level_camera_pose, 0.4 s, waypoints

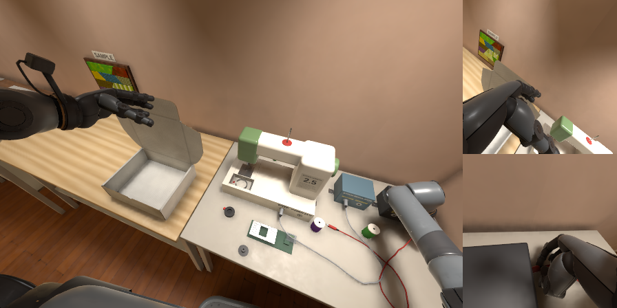R 676 692 273, 9 95 30, 50 22 -84, 0, tips 12 45 105, 25 55 111, 6 45 63, -14 43 56. L -201 245 375, 85 47 23, 33 -15 -93, 96, tips 17 13 122, 29 -106 123, 6 -107 125, -18 -107 121. Base. Camera 722, 0 73 69, 100 0 0
R669673318509595530550522416000t500500500i500500500m500500500r500500500 L450561344585547523533485407096t500500500i500500500m500500500r500500500 B500500500

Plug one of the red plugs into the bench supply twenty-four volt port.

R668673320508595531551522417000t509518487i498474479m500499501 L450562344585548523534485407096
